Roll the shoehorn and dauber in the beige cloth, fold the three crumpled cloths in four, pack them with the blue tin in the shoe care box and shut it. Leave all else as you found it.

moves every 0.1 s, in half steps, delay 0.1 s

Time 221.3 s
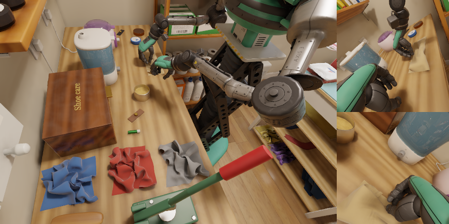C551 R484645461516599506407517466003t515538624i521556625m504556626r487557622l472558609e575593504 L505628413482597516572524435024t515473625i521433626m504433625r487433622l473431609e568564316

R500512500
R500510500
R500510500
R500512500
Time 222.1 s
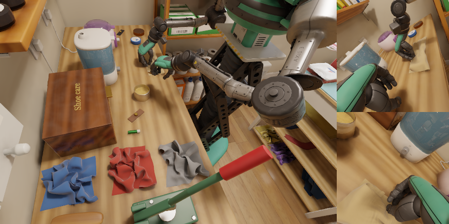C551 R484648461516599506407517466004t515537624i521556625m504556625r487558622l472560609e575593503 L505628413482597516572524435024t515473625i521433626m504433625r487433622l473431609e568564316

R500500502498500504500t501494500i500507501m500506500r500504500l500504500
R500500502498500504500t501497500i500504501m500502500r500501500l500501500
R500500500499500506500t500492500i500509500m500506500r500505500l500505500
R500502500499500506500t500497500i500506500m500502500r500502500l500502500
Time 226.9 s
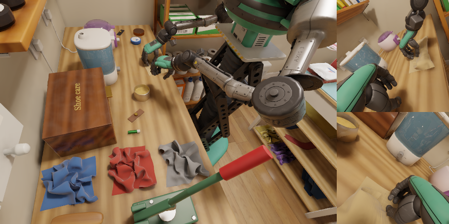C551 R488649462496600498406496466008t515537623i521560625m504560625r488558622l472559610e588590506 L505628413482597516572524435024t515473625i521433626m504433625r487433622l473431609e568564316

Rt500500501r500494500l500494500
Rt500500501i500495500m500495500r500494500l500494500
Rt500500501i500495500m500495500r500494500l501494500
Rt500501501i500495500m500495500r500495500l501495499
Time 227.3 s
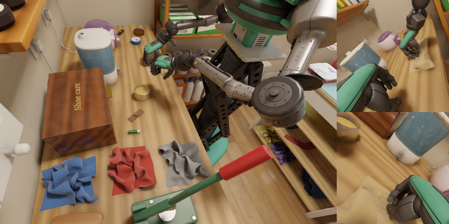C551 R489649463496600498406496466000t515540623i521555626m504554625r488550622l472552610e589590507 L505628413482597516572524435024t515473625i521433626m504433625r487433622l473431609e568564316

Rt500501501i500494500m500495500
Rt500502501i500494499m500495500
Rt500503501m500495500
Rt500505500i500495498
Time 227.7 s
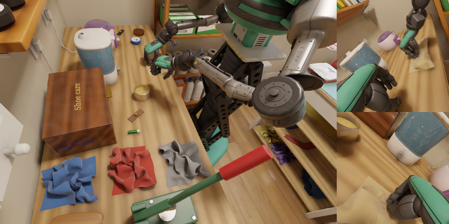C551 R489648463496600498406496466000t515541625i521550626m504549626r488547622l473549609e589590507 L505628413482597516572524435024t515473625i521433626m504433625r487433622l473431609e568564316

Rt500506500i500496499
Rt501508497i500495498m500497498
Rt502519492i499489496m501494497
Rt504530486i498482492m501491495
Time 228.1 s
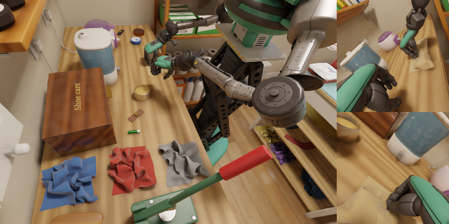C551 R489648463496600498406496466000t514543625i522550625m504548626r488547622l473549609e589590507 L506628413482597516572524435024t515473625i521433626m504433625r487433622l473431609e568564316

Rt504531486i497482492m501491495
hold
hold
hold
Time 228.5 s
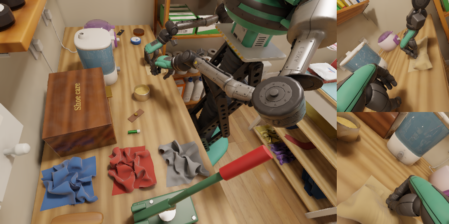C551 R489649463496600498406496466000t514546624i523550626m505547625r488547622l473549609e589590507 L505628413482597516572524435024t515473625i521433626m504433625r487433622l473431609e568564316

hold
R500502500t504526487i496483492m500493495l499501501
R498496500t503513494i498494498m499502499r499507500l498507501
R496492498t501492499i499509500m499515502r499518502l498515501
R494488499t501482500i499515500m499517500r500518500l500516500
R494490497t500479501i499513499m500513500r501511499l501515499
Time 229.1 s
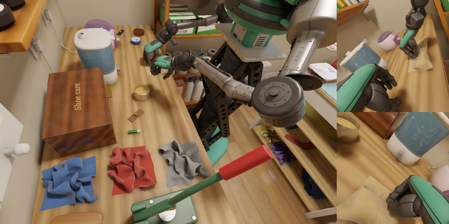C551 R488647462497600498406496466002t515541623i522557626m504559626r487562623l471562610e589590507 L505628413482597516572524435024t515473625i521433626m504433625r487433622l473431609e568564316

R492496497t500485501i499511500m500509499r501507498l501508499
R492500497l501505500
R492502497
R494506499
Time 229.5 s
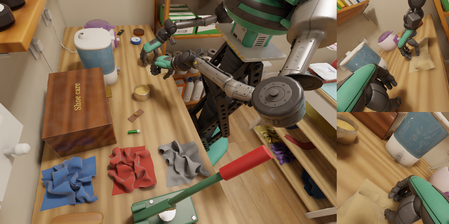C551 R486647462496600498406496466026t515526624i521567626m504567625r488568621l472571609e587590506 L505628413482597516572524435024t515473625i521433626m504433625r487433622l473431609e568564316

R498510498
R500512500
R500510500t500501500i500499500r500498500l500497500
R500508500t501505499i500496499m500499499r500493500l500493500
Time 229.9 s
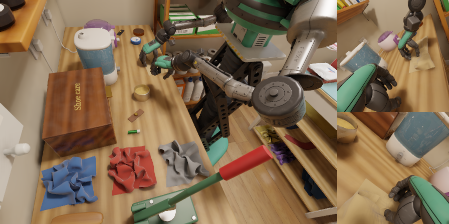C551 R486648462496600498406496466027t515526624i521567626m504568625r488568621l472570610e586591506 L505628413482597516572524435024t515473625i521433626m504433625r487433622l473431609e568564316

R498508500t500502500i500497500m500498500r500499500l500498500
R496508498t501504500i500497500m500499500r500495500l500495500
R494508499t501511498i500495499m500497500
R496508498t500503500i500498500m500496500r500497500l500498500
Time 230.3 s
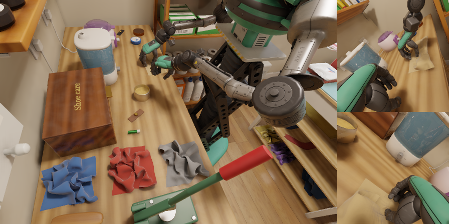C551 R485648461497600498406496466020t515529624i521563625m504566625r488563621l472564610e586591505 L506628413482597516572524435024t515473625i521433626m504433625r487433622l473431609e568564316

R496508498t500503500i500497500m500495500r500498500l500498500
R496506498t500500501m500496500
R494506499i500496500m500495500r500497500l500497500
Rt500503501
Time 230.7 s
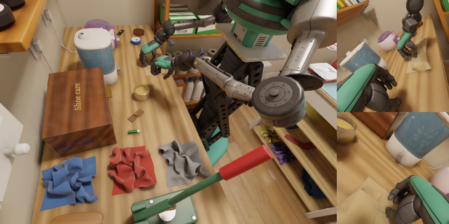C551 R485648461497600498406496466014t515531624i521560625m504560625r488561621l472562610e585591505 L506628413482597516572524435024t515473625i521433626m504433625r487433622l473431609e568564316

R494508499t500504500i500495500m500495500r500496500l500496500
Rt500505500i500495500m500495500r500496500l500494500
R496508500t501500500i500495500m500495500r500496500l500494500
R498508500i500495500m500495500r500496500l500494500
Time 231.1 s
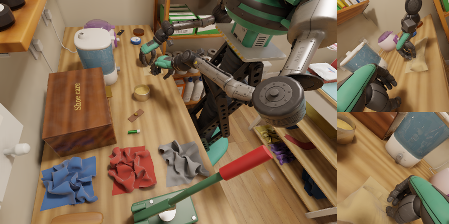C551 R484648461497600498406496466005t514534624i521554626m504554625r488556621l472556610e584592505 L506628413482597516572524435024t515473625i521433626m504433625r487433622l473431609e568564316

Ri500495500m500495500r500496500l500494499
Ri500494499m500495500r500496500l500495499
Rt501504499i500497499m500499499r500494500
Rt502515496i499493497m500497498r500495500
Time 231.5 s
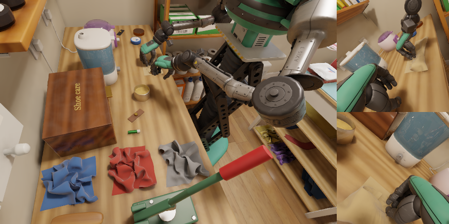C551 R483648461496600498406496466000t515533624i521548625m504549625r488551622l472550609e584592505 L505628413482597516572524435024t515473625i521433626m504433625r487433622l473431609e568564316

Rt503525491i499489495m501495497
Rt504528488i499488494m501493497
Rt504526489
hold
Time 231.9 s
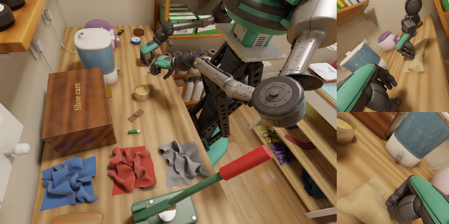C551 R483649461496600498406496466000t513542622i520547625m505547624r488547621l472549609e584592505 L505628413482597516572524435024t515473625i521433626m504433625r487433622l473431609e568564316

Ri499485493
Rm500494497
R498504498
R491504489500498500500t505522490
R486504481500494500500m501493497
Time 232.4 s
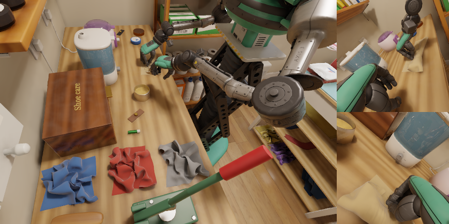C551 R483649460496600498406496466000t513543622i522547625m503547624r488547621l472549609e583592504 L505628413482597516572524435024t515473625i521433626m504433625r487433622l473431609e568564316

R484504477500492500500t505522490
R484504477500492498500
R484504475500492498500t505523489
R484504477500492500500
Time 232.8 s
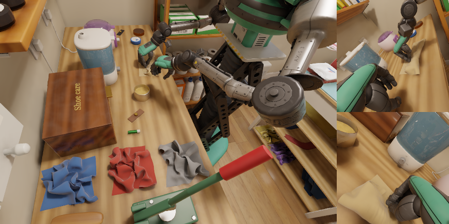C551 R480649456497600498408496461000t513543622i522547625m503546624r488547621l472549609e578593503 L505628413482597516572524435024t515473625i521433626m504433625r487433622l473431609e568564316

R484504475500492500500
R484504477500494500500
R484504475500494500500
R484502475500492500500
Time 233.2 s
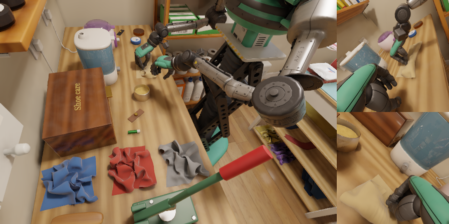C551 R477649451497600498410496457000t513544622i522547625m503546624r488547621l472549609e574594501 L505628413482597516572524435024t515473625i521433626m504433625r487433622l473431609e568564316

R484502475500492500500
R484504475500492500500
R484504475500492500500
R486496479
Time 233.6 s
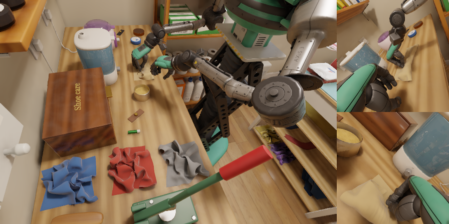C551 R473649447497600498412496452000t513544622i522547625m503546624r488547621l472549609e569594500 L505628413482597516572524435024t515473625i521433626m504433625r487433622l473431609e568564316

R493478489
R497460494
R498450500
R499454508t505520491i497486494m502495497r499501500l500501501
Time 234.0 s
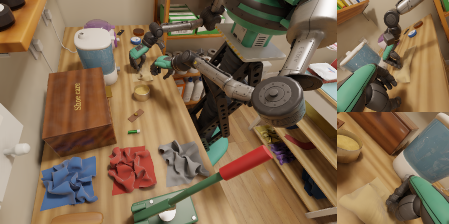C551 R472644444497600498413496451000t513544622i522547625m503546625r488547621l472549609e567594500 L505628413482597516572524435024t515473625i521433626m504433625r487433622l473431609e568564316

R497464528t503507497i500502500m501504500r500505500l497508502
R494476547500500498500t502487501i499516501m499518501r499521502l499516501
R491482555502502498500t501477502i499522501m499522502r499523500l501523500
R491484555502502498500i499520500m500515500r500518500l502516499e502490524
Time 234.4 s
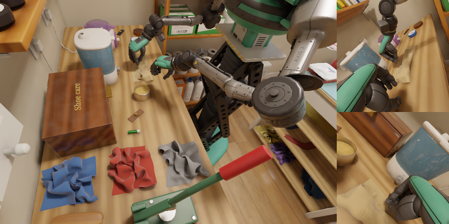C551 R471637451497600498413497451001t515540622i522556626m503556625r487560623l470561610e567593505 L505628413482597516572524435024t515473625i521433626m504433625r487433622l473431609e568564316

R493484555502502498500m501511500r501509499
R493482555500502498500t500496500l501504499
R493482555500502498500t500499500
R493482555502502498500
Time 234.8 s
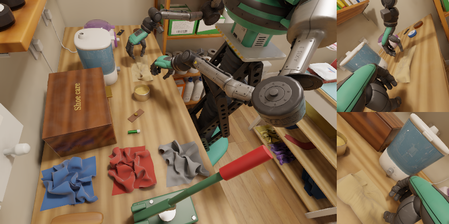C551 R470634462498600499412498452035t515522624i521572626m504571626r488573622l472574609e567590510 L505628413482597516572524435024t515473625i521433626m504433625r487433622l473431609e568564316

R493484555502502498500
R494486545502502498500
R497492526
R499496508
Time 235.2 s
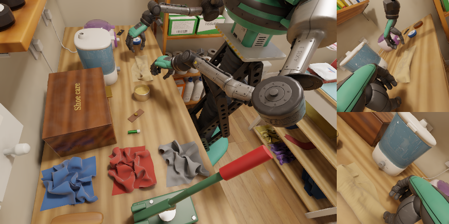C551 R469631471500600500412500453036t515521624i521572626m504572626r488573622l473575609e567588515 L505628413482597516572524435024t515473625i521433626m504433625r487433622l473431609e568564316

hold
hold
R500504498 L481506510498488496500t500501500i500499500m500499500r500499500l500499500
R498510498500498500500 L462512520497476490500
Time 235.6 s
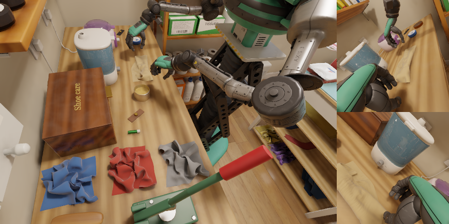C551 R468631472500600500412500453036t515521624i521572626m504572626r488573622l473575609e567588515 L504628413483597515574523436024t515473625i521433626m504433625r487433622l473431609e568565317

R498512498500496500500 L448516525495470488500
R496512498500496500500 L446516523495470488500
R498512496500496500500 L448516523495470488500
R498510496 L450516523495470488500
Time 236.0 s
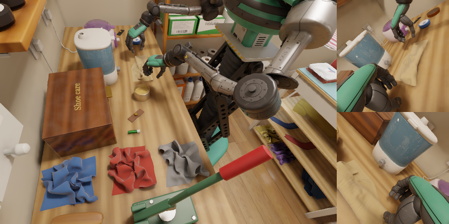C551 R468634471500600500413500451036t515521624i521572626m504572626r488573622l473575609e566588515 L494632418489599509587514452026t515473625i521432626m504433625r487432622l473430609e560571327

R500510496500496500500 L450516523495470490500
R500510496 L450516523493470491500
R498512496500496500500 L448514523493470491500
R498510496 L448514523495470488500e460506568
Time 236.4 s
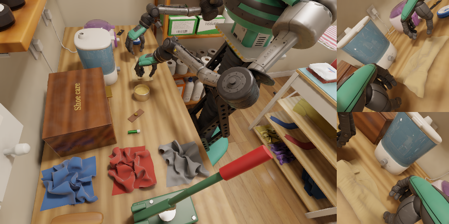C551 R468636470500600500414500449036t515521624i521572626m504572626r488573622l473575609e566588514 L484635423495600503596505471026t515473625i521432626m504433625r487432622l473430609e553575341

R498510498500496500500 L448516521495470488500e462502570
R500512498 L452518521495472490500e466500570
R500522498 L471524515497482494500
R500530498 L488530505
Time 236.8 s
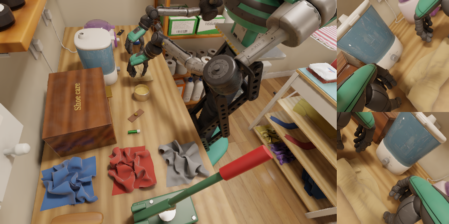C551 R467639470500600500415500448036t515521624i521572626m504572626r488573622l473575609e565588514 L475639427502600500599498489026t515473625i521432626m504432625r487432622l473430609e547576353

R500536498 L500536498
R500534498 L502536498
R502528500 L502528500
R500520500 L500520502
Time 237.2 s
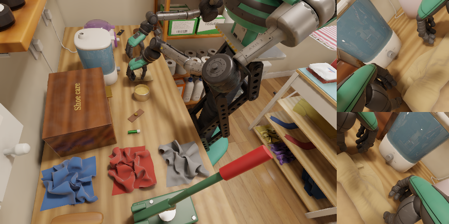C551 R467645470500600500415500448036t515521624i521572626m504572626r488573622l473575609e565589512 L475646426502600500599498489026t515473625i521432626m504432625r487432622l473430609e548577356

R500516500 L500514502
R500512500 L500514500
R502508500500498500500 L500508498
hold
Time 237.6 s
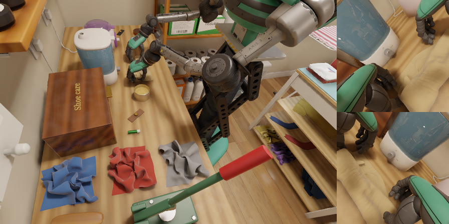C551 R467647470500600500415500447036t515521624i521572626m504572626r488573622l473575609e565589512 L475649427502600500599498489026t515473625i521432626m504432625r487432622l473430609e549578357

hold
hold
hold
L500500500
